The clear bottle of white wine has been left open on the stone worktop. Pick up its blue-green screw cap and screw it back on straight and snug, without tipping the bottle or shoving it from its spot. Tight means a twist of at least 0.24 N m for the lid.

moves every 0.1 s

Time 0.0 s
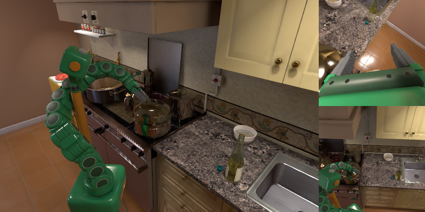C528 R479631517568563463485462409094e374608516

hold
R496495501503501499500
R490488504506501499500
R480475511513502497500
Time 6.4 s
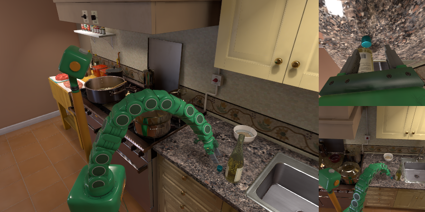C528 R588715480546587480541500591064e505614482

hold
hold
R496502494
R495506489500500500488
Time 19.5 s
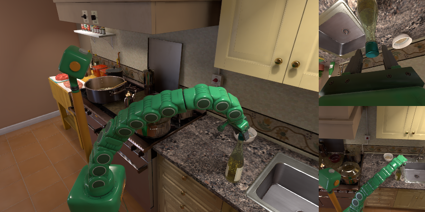C528 R607655458543587525449500586050e510601443

R499502501500468500493
R499500501500476500500e523518494
R500501501499484500460
R500500500500492500460
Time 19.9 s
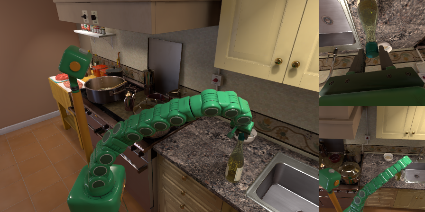C528 R607655458531587539421500561034e519608440

R500501501500498500490
R500501500500500500490
R500501500500500501490
R500501500500504501500
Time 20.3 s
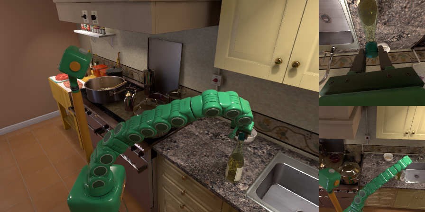C528 R607655459530587540420500560034e520609440

R500502500500509500500
R501502500500518500500
R501502499500526501500
R501502499501531501500
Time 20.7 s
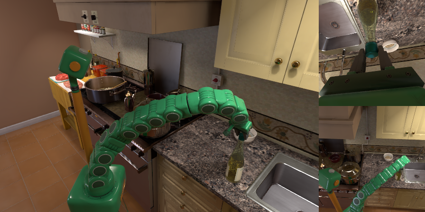C528 R607655458539587531437501578034e513603442

R500502499501533501500
R500502500501533501500
R500502500501534501500
R500502499501534501500
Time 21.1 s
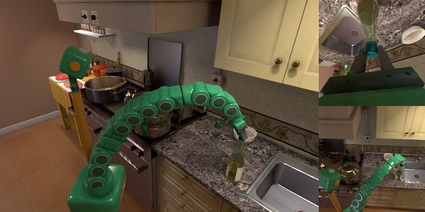C528 R607656458550586508482501598034e506596451

R500502499501534500500
R500502499501534500500
R500502499501534500500
R500502499502533500500
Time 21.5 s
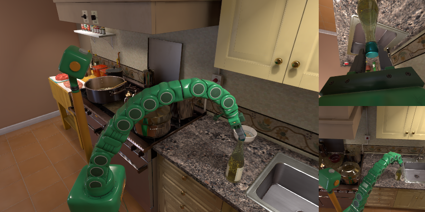C528 R607656457547586483533501595034e507596465

R500502500501531500500
R500502500501525500500
R500502500501517500516
R500502499502509499500
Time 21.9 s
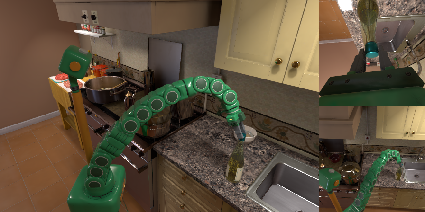C528 R607656457538586467564501577039e513601474

R501501500501503499500
hold
hold
hold
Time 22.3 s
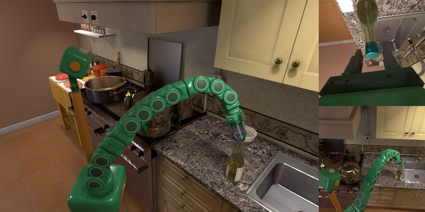C528 R607656457538586467566500575050e514601474

R501499500500495500500
R501499500500489501500
R501499500500480501500
R501499500500472500500
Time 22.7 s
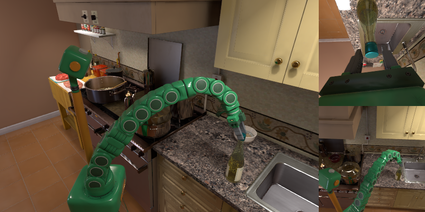C528 R608656457542587474552501585050e511599470

R499499500500465500500
R499498501501460499500
R499501501500460500500
R499499501500461500500
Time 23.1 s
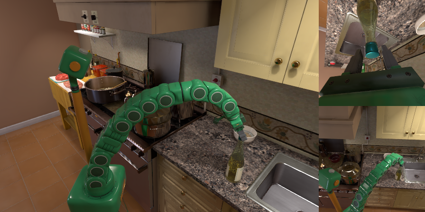C528 R607656458549587501498500600050e506595455

R499499501500461500500
R499500501500460500500
R499501501500462500500e522524481
R500501500500465499500e526525487
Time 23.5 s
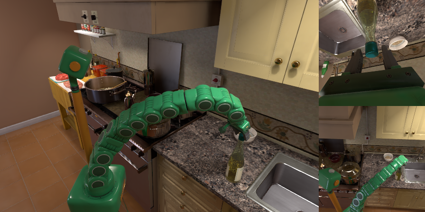C528 R607656459540587529443499582050e512602442

R499501500499472499493e525520492
R500500501499481500500e520515496
R500500501500490500460e513510499
R500500501500496500460e506506500
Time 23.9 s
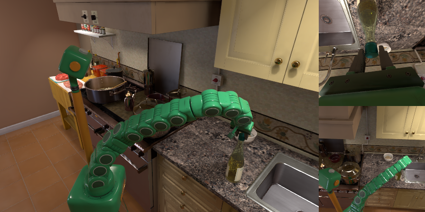C528 R606656459531587540420500561034e520608440

R500501501500499501490e503502500
R500501501500500501490e501500500
R499501500500500500490
hold
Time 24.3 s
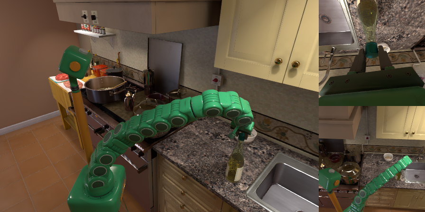C528 R607656459530587540420500560034e520609440

hold
hold
hold
hold
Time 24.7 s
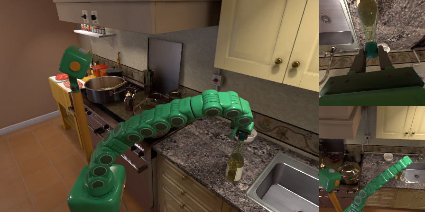C528 R606656459530587540420500560034e520608440

R500501500500505501500
R500501500500510501500
R500502500500515500500
R500502500500518500500
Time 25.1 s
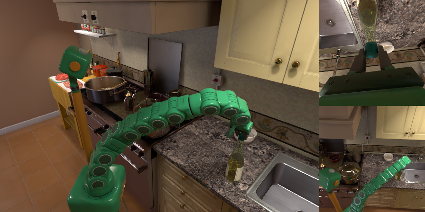C528 R607656459535587536429500570034e516605440

R500503500500519501500
R500504500500519501500
R500505500500519500500
R501507500500519501500
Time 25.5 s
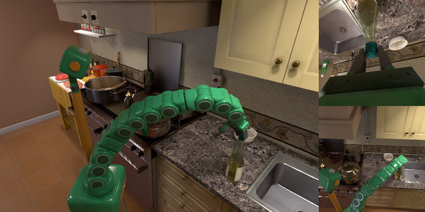C528 R607656459544586524451500587034e509599443

R501508500500519501500
R501509500500520501500
R501510500500520501500
R501511500501519501500
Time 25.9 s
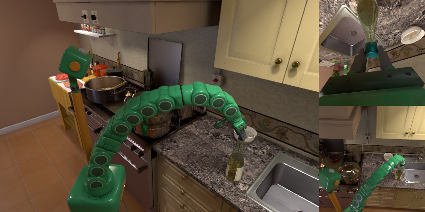C528 R607656458550586510479500598034e505596450

R501512500500519501500
R501513500500519502500
R502514500501519502500
R502514499501519502500
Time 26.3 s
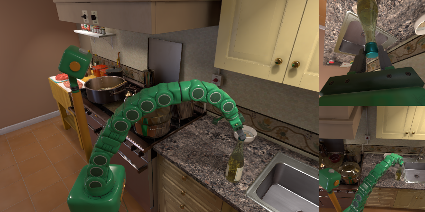C528 R607656458551586496507500600034e505594458

R502514499501519502500
R502514499501519502500
R502514499501519502500
R501514499501519502500
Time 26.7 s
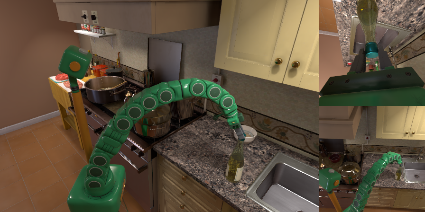C528 R607656458548586482535500594034e507596467

R501514499501517502500
R501515498501515502500
R501514498502513502500
R501515498502511502500
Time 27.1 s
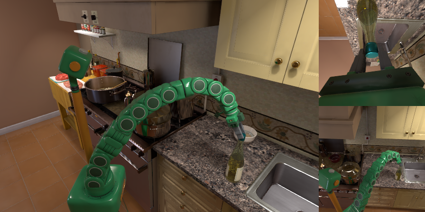C528 R607656458543586472555500584034e510599472

R501514498501509502500
R501514498501508502500
R501514498502507502500
R501514498502505502500
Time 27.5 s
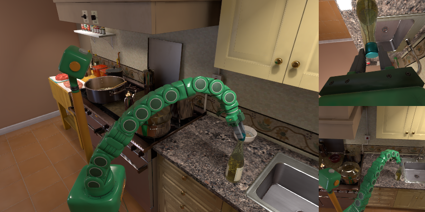C528 R607656458540586467564500577034e512601474

hold
R501514498501502502500
hold
hold
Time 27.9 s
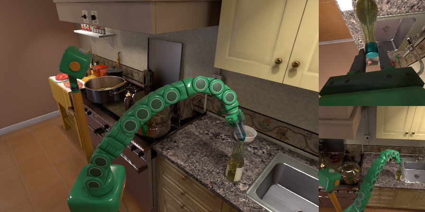C528 R607656458539586466565500576034e513601474

R501516499
R502517498
R502518498
R502519498
R502521498
hold
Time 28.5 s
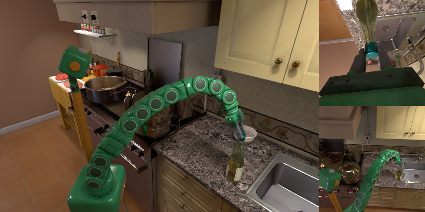C528 R607656458540585466566500576034e512601474

R503522498502503503500
R503522498502505503500
R502522498502505503500
R502522498502505503500
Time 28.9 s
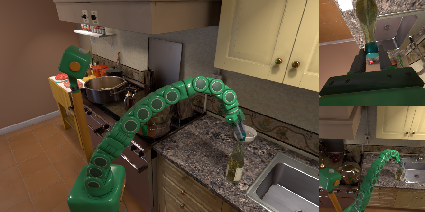C528 R607656458539585464569499573034e513602475

R502522499502506503500
R502522499502506503500
hold
hold
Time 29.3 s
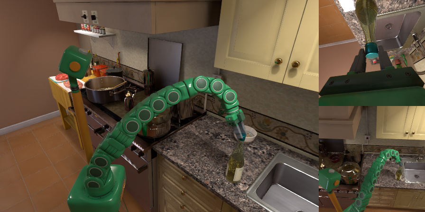C528 R607656458537585462573499569034e515603476

R502522498
R502522498503502504500
R502523498503503504500
R502523498502505503500
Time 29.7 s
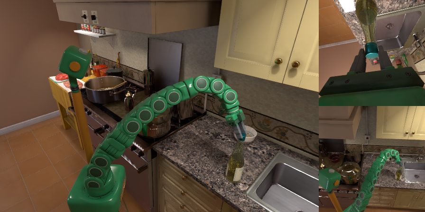C528 R607656458536585462574499568034e515604476

R502523498502506503500
R502522498503506503500
R502522498
hold
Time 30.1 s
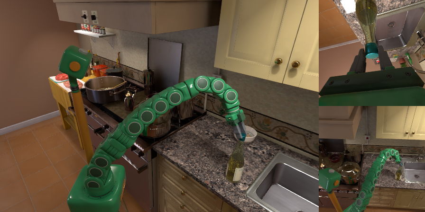C528 R607657458534585460577499563034e517605477

hold
R501513499503501503504
R500505500503501503515
R500502500502501503500
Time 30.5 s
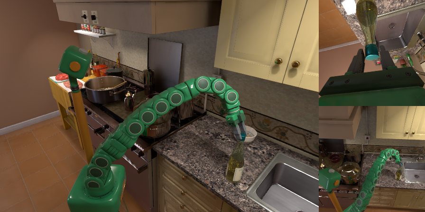C528 R607658458532586461578500563048e518606476

R499495500501501501514
R499497500
R499497501500500500506
R498496503500499500500
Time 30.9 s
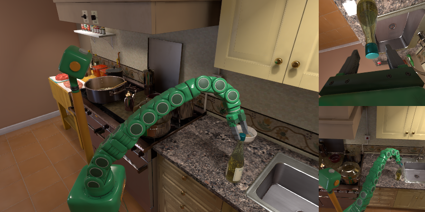C528 R607656458531587461578500562068e519606476

R494495505500498500513
R488491510500495500500
R482486514500491500512
R477483516500487500500
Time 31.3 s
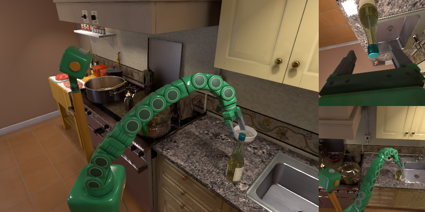C528 R602653462534586463573500568093e512600478

R473486516500485501500
R469487515500485500500
R467490514500487500500
R470491511501491500500
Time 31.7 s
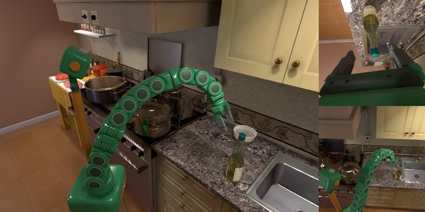C528 R589648469542586472556500583093e493589480

R475493508500495501500
R483496505500498501500
R491497504
R496498502
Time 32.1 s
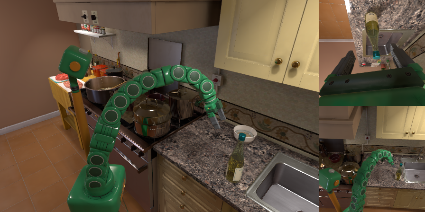C528 R581646471543587474552500585093e485585480

R498499500
hold
hold
hold
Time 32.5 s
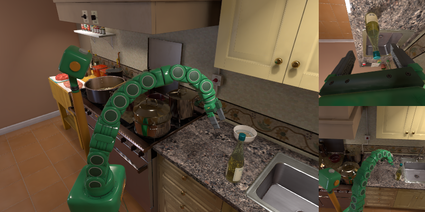C528 R580645472542587474552500585093e484585481

hold
hold
hold
hold
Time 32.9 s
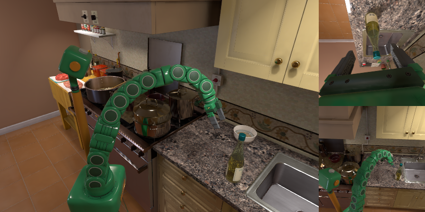C528 R580645471542587474552500585093e484585481

hold
hold
hold
hold
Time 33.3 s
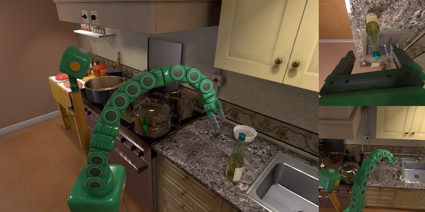C528 R580645471542587474552500585093e484585481

done
